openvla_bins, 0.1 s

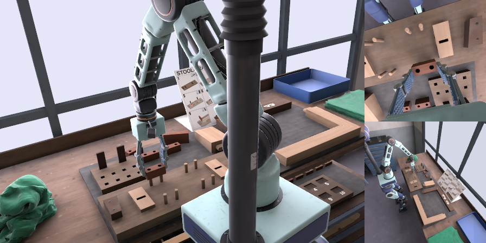R -98 152 1143, 8 90 43, -87 27 -41, 69. Base. Camera 731, -7 -90 -43

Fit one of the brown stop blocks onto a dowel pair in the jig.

128 132 130 128 128 128 109 128 128 128
